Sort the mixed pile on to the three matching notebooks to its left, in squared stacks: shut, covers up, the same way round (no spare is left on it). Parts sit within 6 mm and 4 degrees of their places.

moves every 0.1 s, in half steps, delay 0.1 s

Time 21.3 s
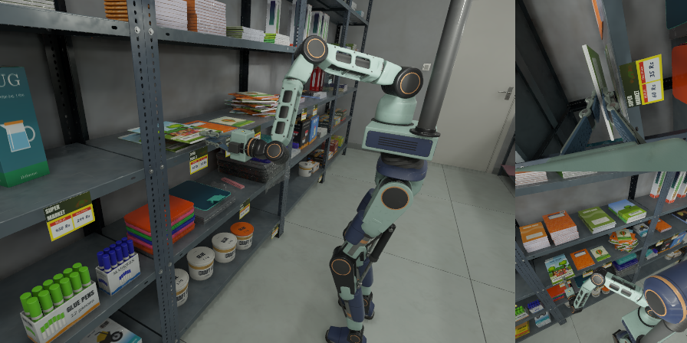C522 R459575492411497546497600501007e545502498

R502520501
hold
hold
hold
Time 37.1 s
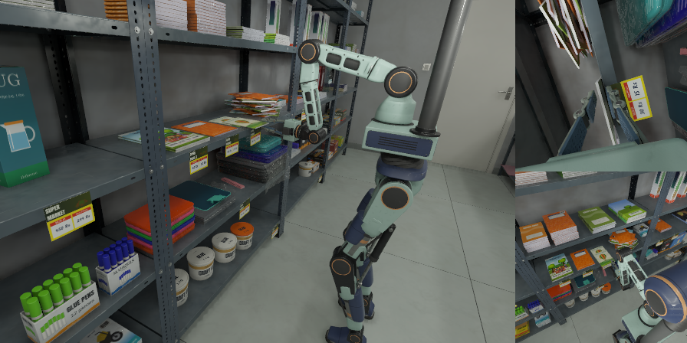C522 R521579593419499559499600500024e557494556

R500486471489490483500
R481482478487488479500
R479482477487488479500
R481482478487488479500
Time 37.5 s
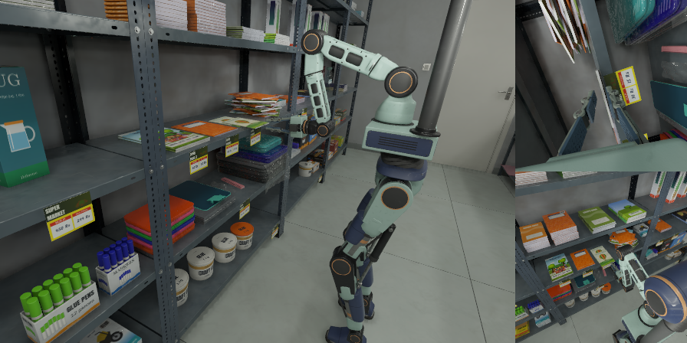C522 R521576587416514553512599492024e560478551

R482484481489488481500e529422467
R489490488493492488500
hold
hold
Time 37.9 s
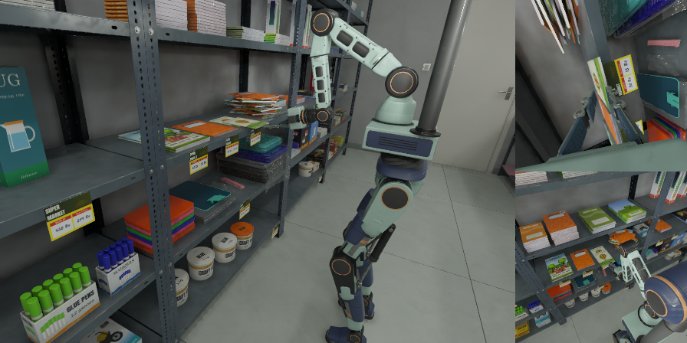C522 R518574583415527546524596487024e564468547

hold
R499498504
R494498508
R482498512
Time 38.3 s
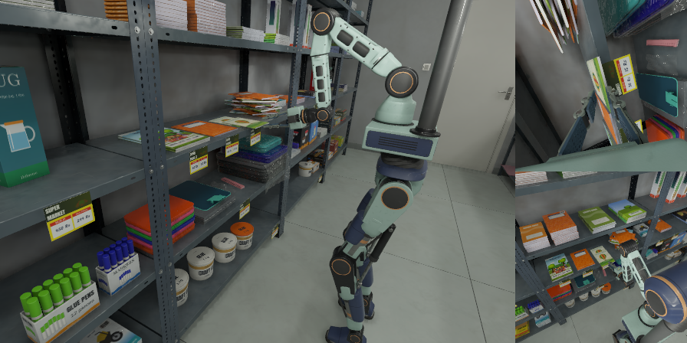C522 R518574584415527546524596487024e565467547

R470498516
R464500517
R464500517
R466500518
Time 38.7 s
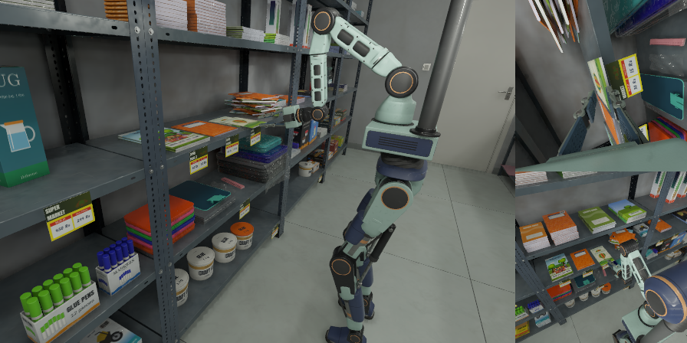C522 R512574587415527546523596487024e565467547

R466498518
R464500517
R464500517e496500492
R464500517e494502494
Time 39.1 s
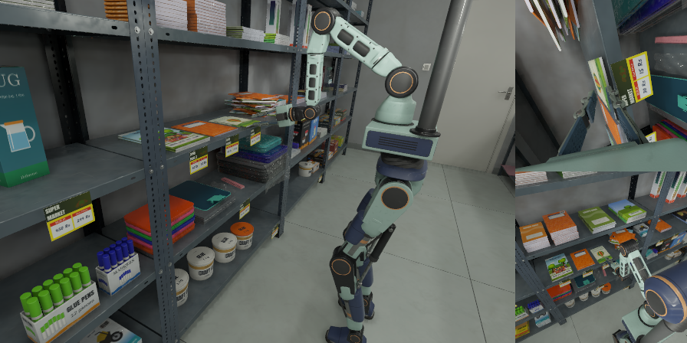C522 R504574591415527546523596487024e565467547

R467498517e497500498
R481498511
hold
hold
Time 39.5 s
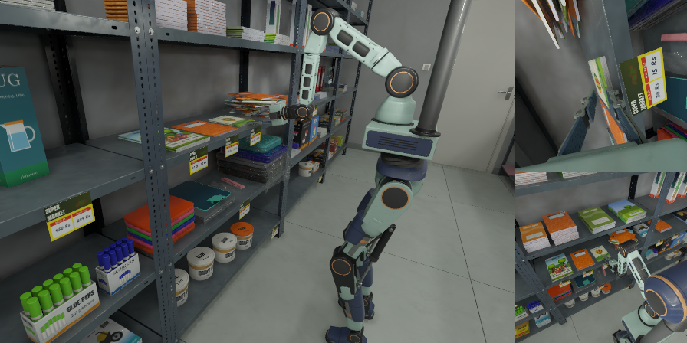C522 R498573594415527546524596487024e564468546

R532476507
R562454519502502501476
R565442546502504504500
R553444572502506504500
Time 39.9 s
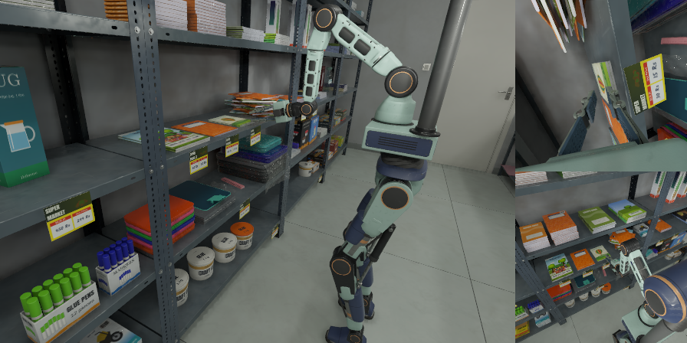C522 R508565599416525547522597488013e571461548

R545446583502506504500e543470519
R547444584504506505500e541472518
R545444583504506505500e541474518
R548442587504506505500e541476518
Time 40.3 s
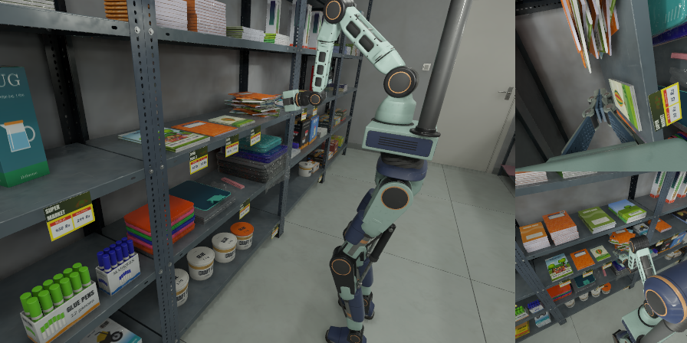C522 R517554615417522551519598488000e580454553

R545444583504506505500
R547444582504506505500
R547444584504506505500
R547444584504508505500
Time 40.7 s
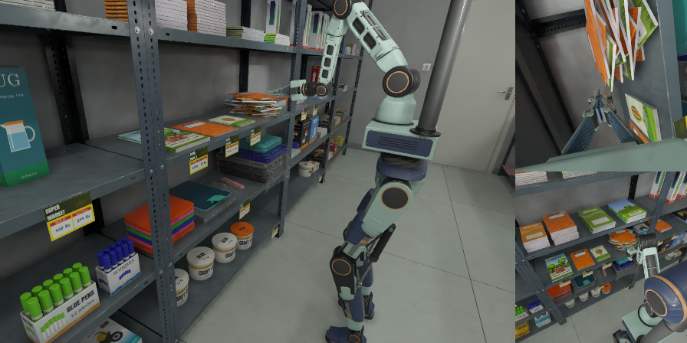C522 R527542633418518555515598490000e589450557

R547444584504508505500
R541448575502506504500e524494511
R528468548
R509490516502502501500
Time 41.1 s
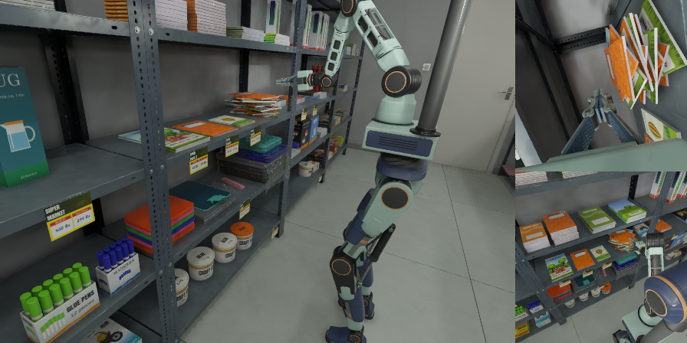C522 R536531651420514559511599492000e595448559

R500498500
hold
hold
hold
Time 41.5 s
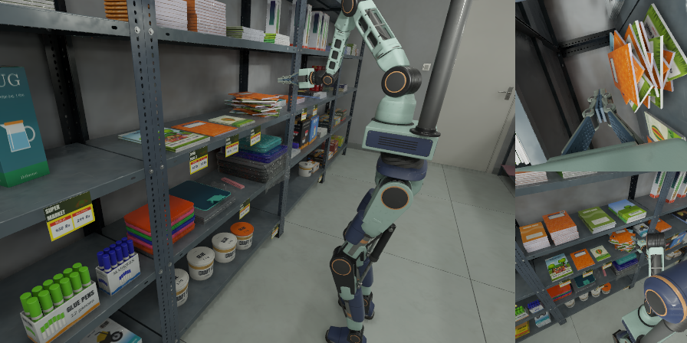C522 R537530651421514559511599492000e595448559

R468516522494496494500
R437532547490492486500
R428542558489492483500
R432540555489492483500e472542527
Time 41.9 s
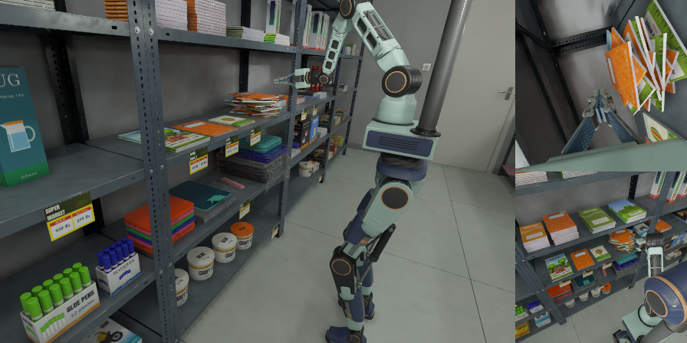C522 R528535658419521555518598488000e591453563

R433536554489492483500e472546527
R433536554489492483500e474550531
R436538553491492484500
R441538549493494486500
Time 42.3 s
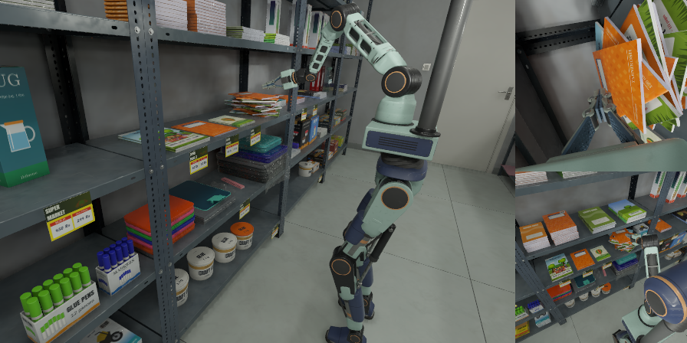C522 R511544671419537546532593482000e586465571

R460542535495498489500
R484542516
R518528498500500500500
R545510489500500500500
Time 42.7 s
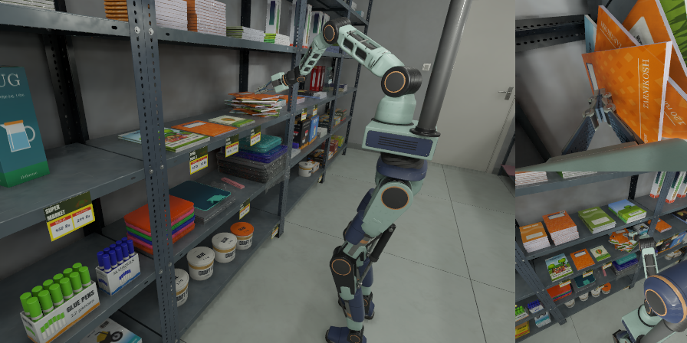C522 R505552675420542543536591480000e584472575

R562510486
R561510488
R539510492
hold
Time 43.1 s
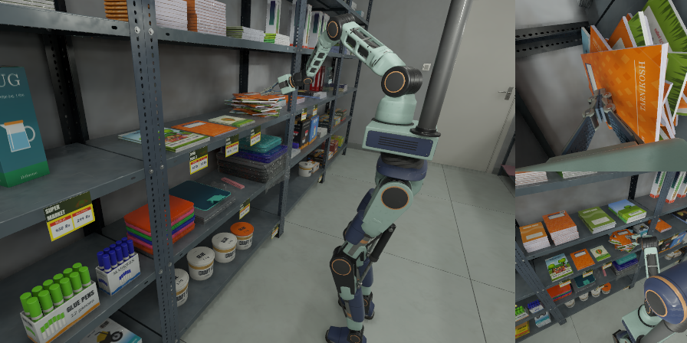C522 R517552672420541544536591480000e588468575

hold
hold
R504494501
R511480498500500500524e502486489
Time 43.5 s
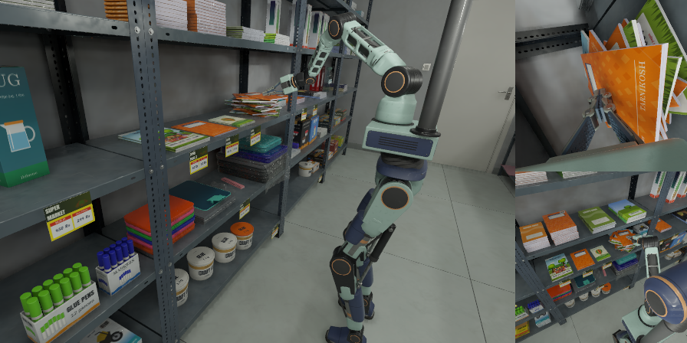C522 R517551672420542543536591480000e588467574

R547478491506504509500e513478492
R586488483511508519500e526478501
R606494482513510523500
R606496482515510524500
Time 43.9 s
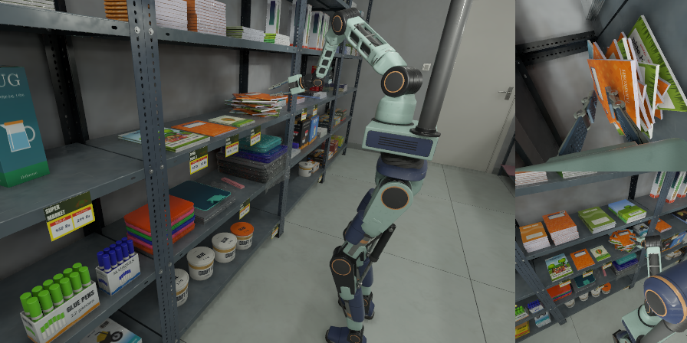C522 R534548669419529551525596485024e593463574

R602498481515510524500
R595506484517510526500
R560534492518506524500
R523560501516502523500e502590559
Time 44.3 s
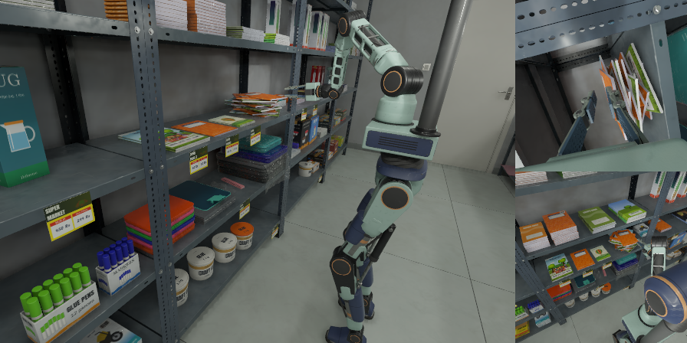C522 R553552666419505559504600497024e600468582

R488544514509500516500e491574539
R469516525
R460498528502500501500
R462500528500500500476
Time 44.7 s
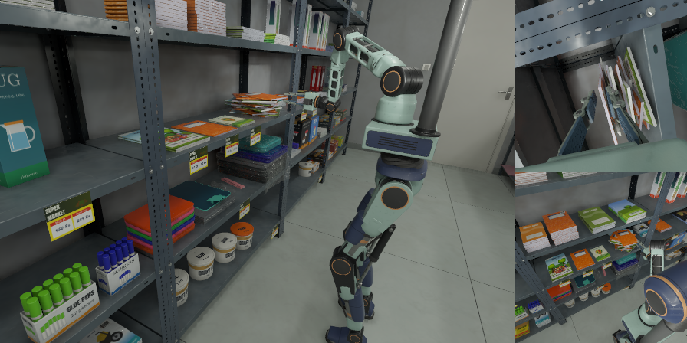C522 R547556670419499558499600500024e597479587

R479502517
R494500506
hold
R498494499
